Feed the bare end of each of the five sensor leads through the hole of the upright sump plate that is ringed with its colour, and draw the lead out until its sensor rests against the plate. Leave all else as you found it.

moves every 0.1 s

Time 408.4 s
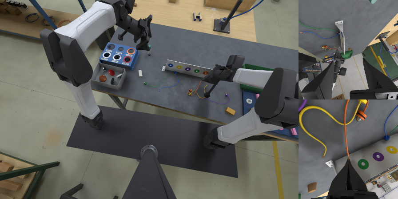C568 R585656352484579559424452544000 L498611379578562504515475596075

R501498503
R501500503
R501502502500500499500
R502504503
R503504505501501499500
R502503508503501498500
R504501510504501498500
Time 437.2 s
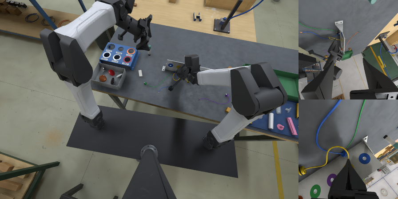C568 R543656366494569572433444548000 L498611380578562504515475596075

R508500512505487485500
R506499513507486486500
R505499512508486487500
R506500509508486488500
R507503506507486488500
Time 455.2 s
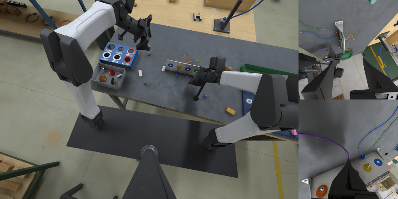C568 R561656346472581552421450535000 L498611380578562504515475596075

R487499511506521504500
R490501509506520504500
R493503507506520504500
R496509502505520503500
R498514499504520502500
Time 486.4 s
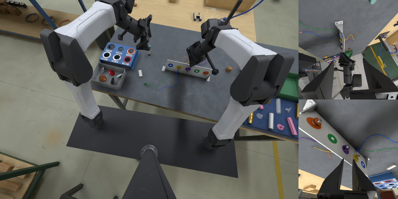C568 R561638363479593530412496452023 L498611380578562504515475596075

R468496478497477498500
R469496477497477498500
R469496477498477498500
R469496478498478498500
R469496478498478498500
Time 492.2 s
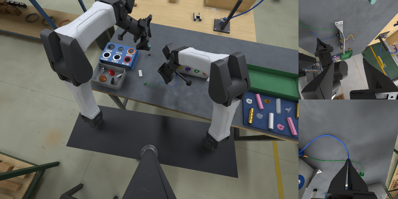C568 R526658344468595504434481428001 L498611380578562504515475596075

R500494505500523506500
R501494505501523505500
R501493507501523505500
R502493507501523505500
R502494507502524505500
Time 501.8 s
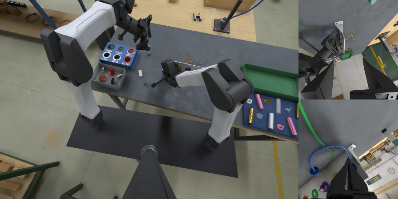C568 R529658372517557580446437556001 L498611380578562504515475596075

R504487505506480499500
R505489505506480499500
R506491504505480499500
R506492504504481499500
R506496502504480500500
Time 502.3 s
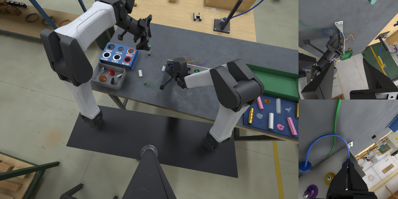C568 R530657374495553585432436536001 L498611380578562504515475596075

R506499502504480500500
R507495507505481500500
R506492511505484500500
R505495509503490499500
hold
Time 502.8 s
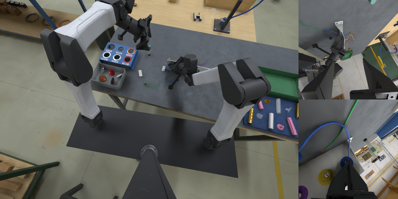C568 R533654376469548582425435510001 L498611380578562504515475596075

hold
R501502503500499500500
hold
hold
hold
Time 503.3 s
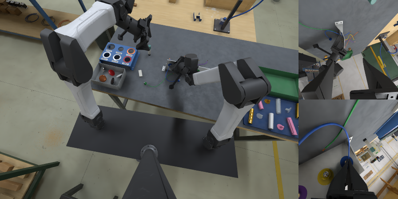C568 R533654376469548582425435509001 L498611380578562504515475596075

hold
R500499499500500500512
R500497496499501500514
R500495494
R500494492499501500518
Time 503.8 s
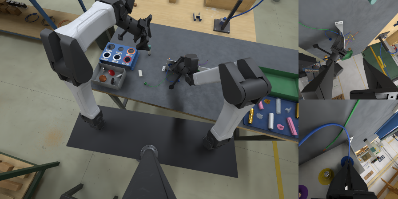C568 R533654375469548582425435510010 L498611380578562504515475596075

R499491487499499498500
R499489482499498496500
R503488482497496491500
R508490486495495487500
R512494487493495484500
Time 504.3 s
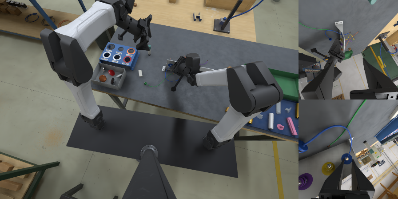C568 R535651369471555579419443510019 L498611380578562504515475596075

R512495488492495485500
R509493494495496489500
R503491499
hold
hold
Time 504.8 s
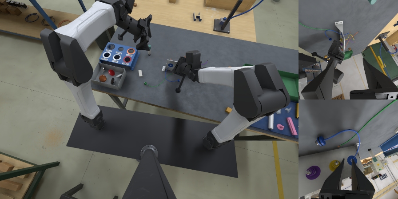C568 R538652365476565572411456510019 L498611380578562504515475596075

R500471503500499499505
R500453505497498498506
R496449517493497496500
R494460530488496494500
R494476539484496492500
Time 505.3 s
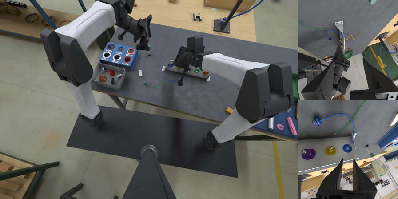C568 R537637370478573565409461512025 L498611380578562504515475596075

R494493539480496491500
R499507527478496491500
R504515515477496491500
R507526508481497492500
R507535508486498494500
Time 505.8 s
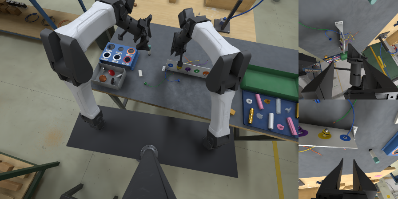C568 R536637384485590540404477515025 L498611380578562504515475596075

R507541508491498497500
R505540509
R503533508499499500500
R500526509
R499527504
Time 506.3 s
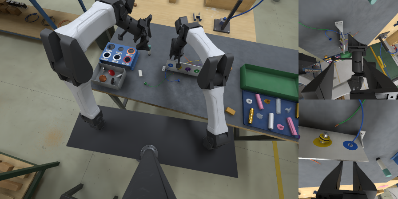C568 R536650388486593535403480515025 L498611380578562504515475596075

R499528498
R501525496497499499500
R501513497497500500474
R500504500499500500500
hold
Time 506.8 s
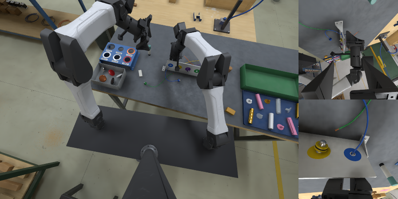C568 R536656387487593533403481515002 L498611380578562504515475596075

hold
hold
hold
R503490504503504498500
R508477507507508497500
R517469512511512495500
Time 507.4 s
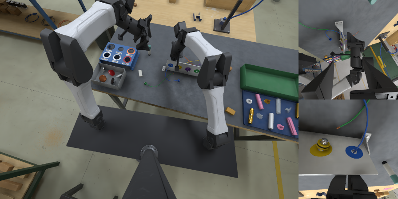C568 R538655388492593537403483520002 L498611380578562504515475596075

R522466514513513495500
R528470519514513494500
R535476521513513494500
R539485520511512494500
R541491518510511494500
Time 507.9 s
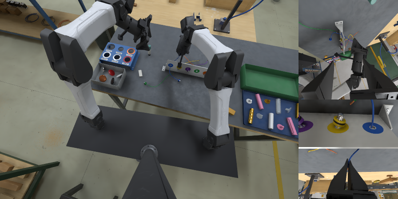C568 R550648395507586550407488534002 L498611380578562504515475596075

R541493517509509494500
R540492517508508494500
R539493519507507493500
R539495521507507493500
R539494522506507494500
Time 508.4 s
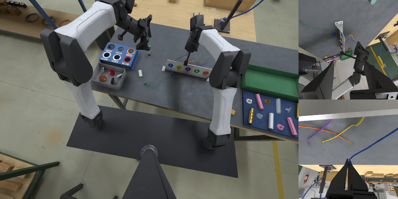C568 R569646403523579557411493545002 L498611380578562504515475596075

R538496522505506494500
R535501518503505495500
R529508513500504496500
R522511511500503497500
R516511510
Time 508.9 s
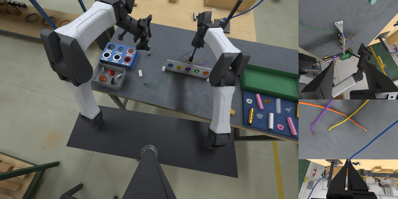C568 R580645410530574560414495550002 L498611380578562504515475596075

R512511508501500499500
R510511507
R509513507
R510517505499500500500
R511518506
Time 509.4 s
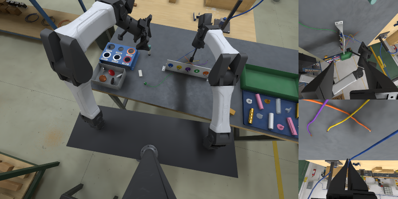C568 R582649413529574560413494549002 L498611380578562504515475596075

R513515506
R514511507
R515508507
hold
R515501507
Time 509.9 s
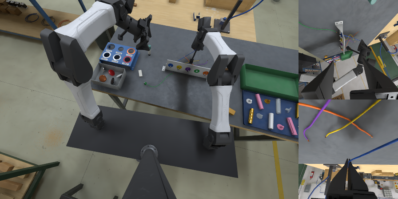C568 R583654413527576559413494548002 L498611380578562504515475596075

hold
hold
hold
R506514503500502499500
R498527501498501500516
R497528502498501500500
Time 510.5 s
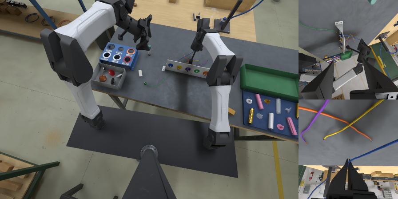C568 R582657414526577558413494548006 L498611380578562504515475596075

R499518503499501500514
R500499500
R499484495500501500500
R499476492
R501467493
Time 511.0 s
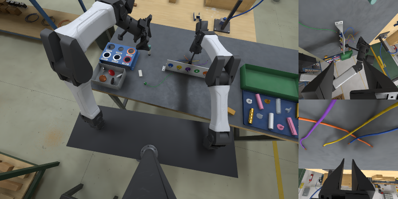C568 R581659412526578556413495548020 L498611380578562504515475596075

R499459496502501499500
R500456498504501499500
R499462501
hold
hold
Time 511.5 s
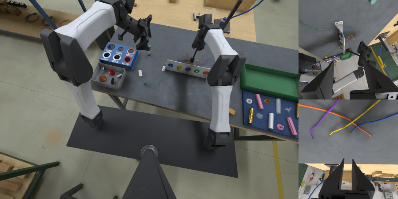C568 R581650411527578557413495548020 L498611380578562504515475596075

hold
R495471489501501500500
R490459476500501500500
R479457465498500501500
R469463461497499502500
